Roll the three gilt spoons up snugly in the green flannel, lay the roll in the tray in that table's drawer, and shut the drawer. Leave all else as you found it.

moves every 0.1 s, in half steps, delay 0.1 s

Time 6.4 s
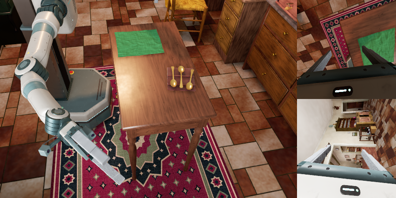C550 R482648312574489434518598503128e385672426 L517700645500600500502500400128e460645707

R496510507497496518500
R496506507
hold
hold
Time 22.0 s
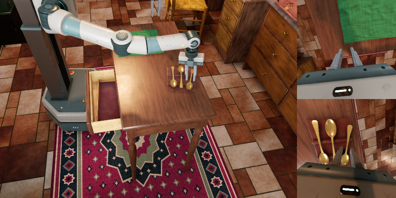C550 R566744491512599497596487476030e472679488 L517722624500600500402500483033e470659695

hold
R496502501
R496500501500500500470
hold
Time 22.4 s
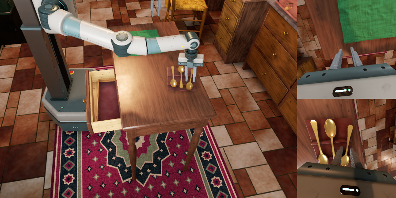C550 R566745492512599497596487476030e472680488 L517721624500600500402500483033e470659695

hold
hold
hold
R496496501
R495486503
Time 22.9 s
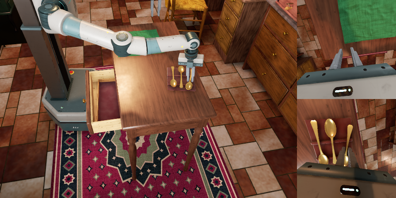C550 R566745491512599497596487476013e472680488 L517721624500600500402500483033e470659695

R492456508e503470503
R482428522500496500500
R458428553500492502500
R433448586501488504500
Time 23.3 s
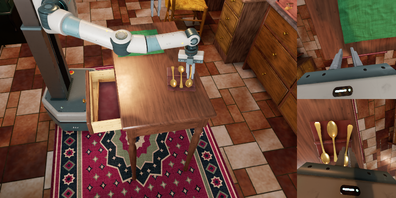C550 R565738493513599497596487476013e471677487 L517722624500600500402500483033e470659695

R412476610500484506500
R405492622502482507500e482502466
R401498628502482507500e487506478
R399500629502482507500e494508490
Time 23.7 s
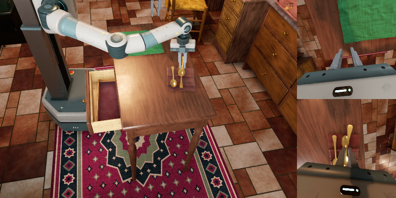C550 R551734512511599498598489486013e466676478 L517722624500600500402500483033e470659695

R399500629502482509500e503508505
R398502631502482509500e509508515
R400504631500482508500e514504524
R400504631500482506500
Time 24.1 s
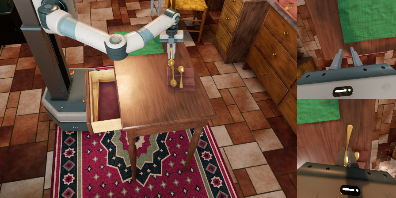C550 R538734529508600499600492494013e466677477 L517722624500600500402500483033e470659695

R401502629500482506500
R401502629502482507500
R401506629502482507500
R401512629502484509500
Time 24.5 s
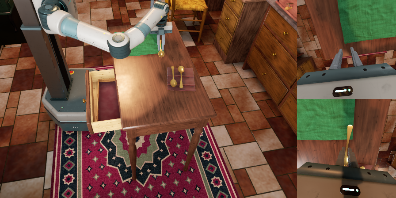C550 R523734549505600499600495504013e468678481 L517721624500600500402500483033e470659695

R401518629500484506500
R403524628500484506500
R404528624501486504500
R408530617500486506500e529514582
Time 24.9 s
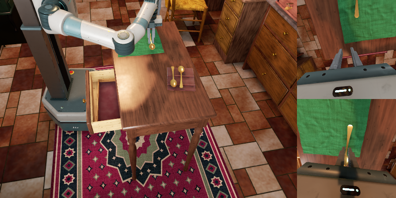C550 R506737572502600500599498513013e474681494 L517721624500600500402500483033e470659695

R433522586e520512561
R460512550e511502536
hold
hold
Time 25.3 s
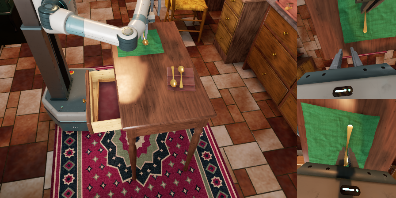C550 R498740583500600500598500517013e477683501 L517722624500600500402500483033e470659695

hold
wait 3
R500502498
hold
hold
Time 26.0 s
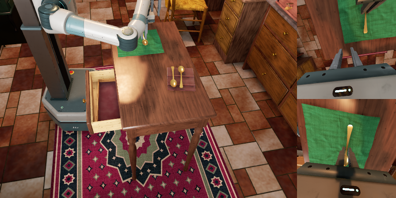C550 R498740583500600500598500517013e477683501 L517722624500600500402500483033e470659695

hold
R500520500
R498540501
R498548501
R498542501
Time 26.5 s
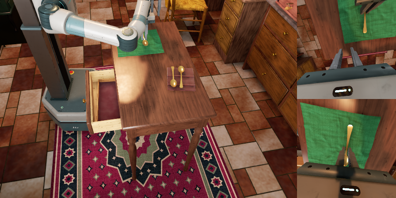C550 R498742583500600500598501517013e477684501 L517721624500600500402500483033e470659695

R498528500
R498516500500500498517
hold
R498504500
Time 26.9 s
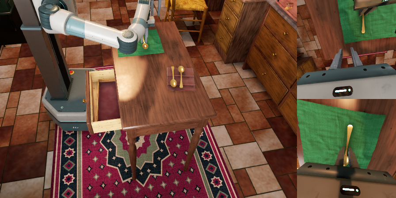C550 R498747583500600500598500517030e476687501 L517722624500600500402500483033e470659695

hold
R499496498
R504464493
R511432480500502500500
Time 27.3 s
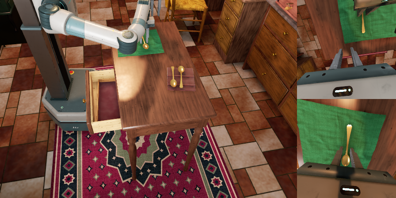C550 R498747583500600500598500517030e476687501 L517722624500600500402500483033e470659695

R534428449500504500500
R555446415500508500500
R572470386500510500500
R582482374500510500500
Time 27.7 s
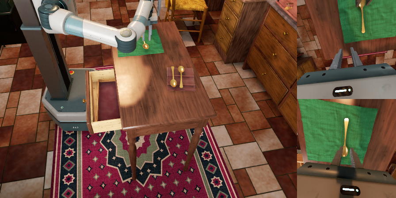C550 R504738575500600500599500515030e475682497 L517721624500600500402500483033e470659695

R583486368500510500500
R583488368500510500500
R583488368500512500500e476480448
R585488371499512498500
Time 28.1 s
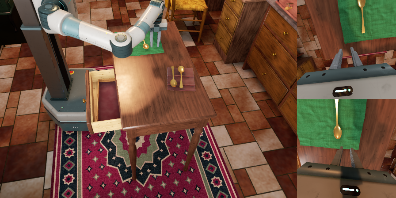C550 R519735552499600501600501509030e469680483 L517722624500600500402500483033e470659695

R585488371499512498500
R585488371499512498500
R585488371499510498500
R585488371498510500500
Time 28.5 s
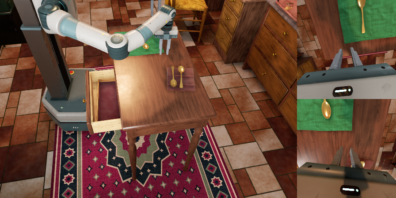C550 R532733532499600501600501502030e467677478 L517721624500600500402500483033e470659695

R585488371498510500500
R585488371499512498500
R583488370499512498500e517474529 Le500500498
R579488378499510498500
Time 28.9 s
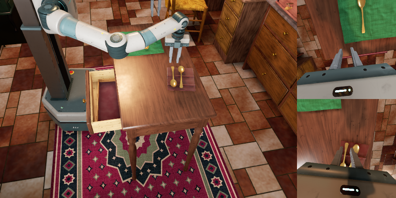C550 R544731514499600501600501497030e467676478 L517721624500600500402500483033e470659695

R558490412499508498500
hold
R513498483
hold
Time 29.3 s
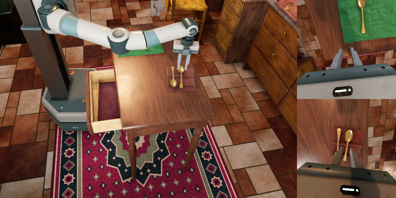C550 R553730500499600501600501493030e470672483 L517722624500600500402500483033e470659695

hold
R498500501
hold
hold
R495500503
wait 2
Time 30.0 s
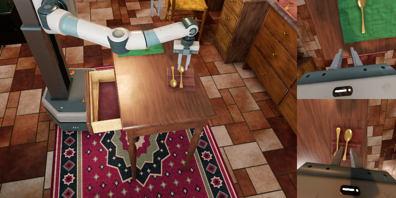C550 R553730500500600500600500493030e469672483 L517721624500600500402500483033e470659695

hold
R497540505
R499578506
R497592505
R499578504
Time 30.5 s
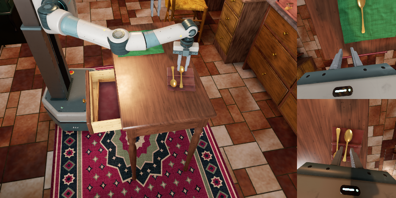C550 R553734500500600500600500493030e469675483 L517721624500600500402500483033e470659695

R497548503
R498526501
hold
hold
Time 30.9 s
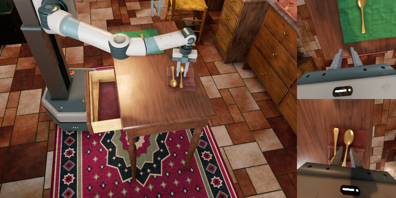C550 R553744500500600500600500493030e469680483 L517722624500600500402500483033e470659695

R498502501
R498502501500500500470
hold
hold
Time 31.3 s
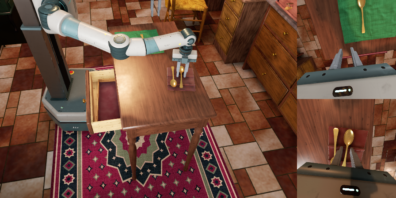C550 R553745500500600500600500493015e469680483 L517721624500600500402500483033e470659695

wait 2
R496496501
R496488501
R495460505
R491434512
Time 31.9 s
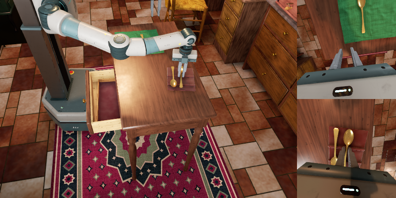C550 R553744500500600500600500493013e469680483 L517722624500600500402500483033e470659695

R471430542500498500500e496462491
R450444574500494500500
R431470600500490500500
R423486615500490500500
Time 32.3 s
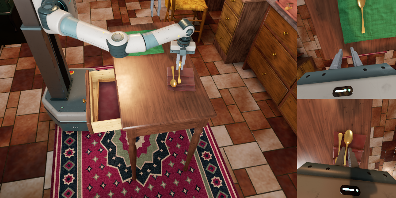C550 R549734507501600500600499494006e468676480 L517721624500600500402500483033e470659695

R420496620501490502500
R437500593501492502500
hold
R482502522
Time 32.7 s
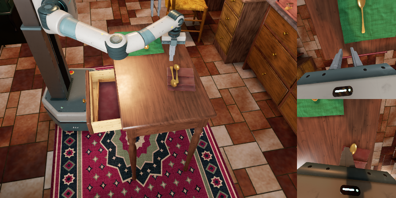C550 R538733524501600499600499500000e466677478 L517721624500600500402500483033e470659695

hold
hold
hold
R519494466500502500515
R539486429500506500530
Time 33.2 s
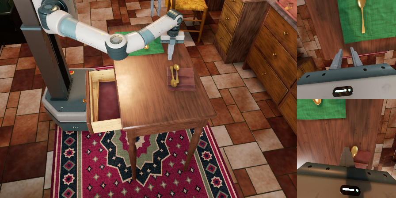C550 R537733525500600500600500500000e466677478 L517722624500600500402500483033e470659695

R557480399500510500500
R558480393500510500500
R543484420
hold
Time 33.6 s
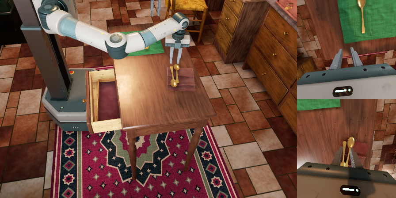C550 R544731512499600501600501496030e467675478 L517721624500600500402500483033e470659695

hold
hold
hold
hold
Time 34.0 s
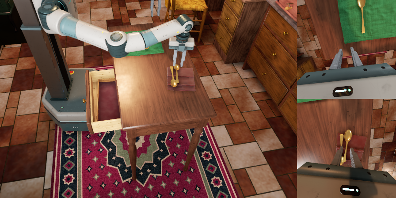C550 R547730507500600500600500495030e467674479 L517721624500600500402500483033e470659695

R499532506490500499491
R499558510484498500500
R499574512482498499500
R499564510485498500500
R499548506e506514516
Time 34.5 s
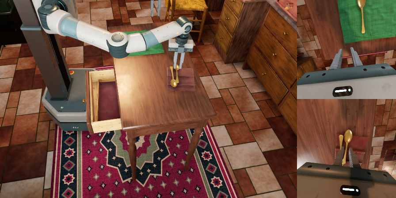C550 R548736508499600494600500495021e468677481 L517721624500600500402500483033e470659695

R497536503
R498528501498500500500
R498522501
R500518502
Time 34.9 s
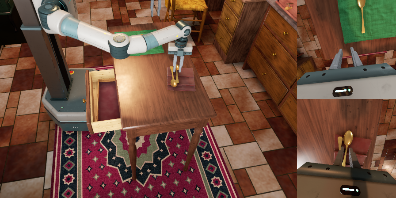C550 R548743508499600490600500496021e469679482 L517721624500600500402500483033e470659695

hold
R498516500
R498516500500500500479
hold
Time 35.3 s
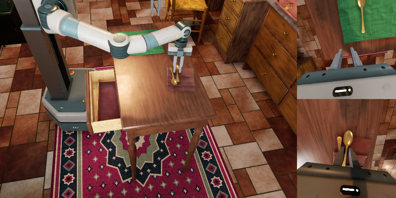C550 R548744508499599490600500496021e469680483 L517721624500600500402500483033e470659695

hold
hold
R496506499
R496502499
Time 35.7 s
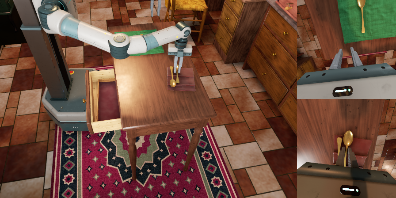C550 R548745509499599490600500496013e469680483 L517721624500600500402500483033e470659695

R496484499
R496452501
R484430521502498500500
R464428553502494499500
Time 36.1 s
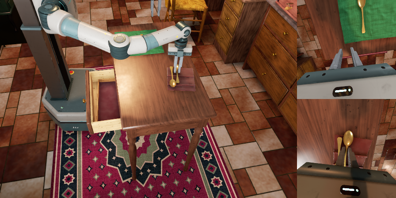C550 R548743508499599490600500496013e469679482 L517722624500600500402500483033e470659695

R443448587504492501500
R427474609504490501500e499492498
R420488620506490501500
R416498627506490501500
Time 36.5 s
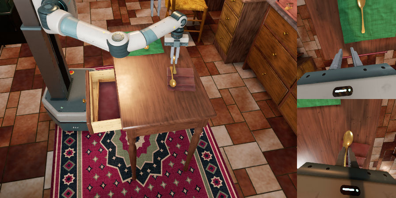C550 R541734519500600491600500499013e468676481 L517721624500600500402500483033e470659695

R413500629506490501500
R413500631506490501500
R413500631506490501500
R415502631506490501500
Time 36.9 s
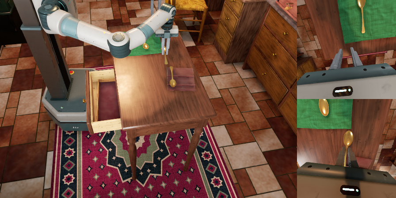C550 R529733538501600494600499505013e469677482 L517721624500600500402500483033e470659695

R415504629505490503500e524508552
R415506629505490503500e525506556
R415508629506490501500e527508565
R413512629506490501500e527514571
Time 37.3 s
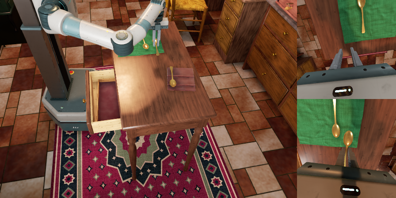C550 R514733561500600497599500511013e473679491 L517721624500600500402500483033e470659695

R414518627506490501500e526518575
R416522627504492501500e526520583
R430522606504494501500e521516571
R454514569
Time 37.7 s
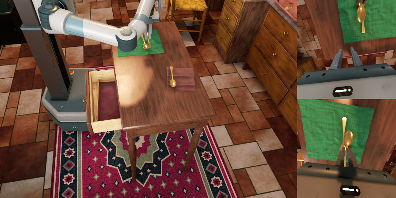C550 R501736581500600499599500516013e477682503 L517722624500600500402500483033e470659695

hold
hold
R496502501
hold
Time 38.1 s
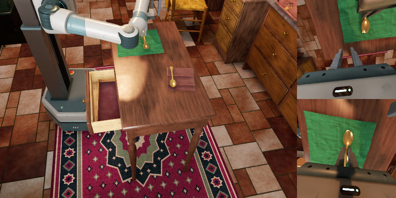C550 R497737588500600500599500517013e478682506 L517722624500600500402500483033e470659695

R498504500
R498520500
R498538500
R498546500
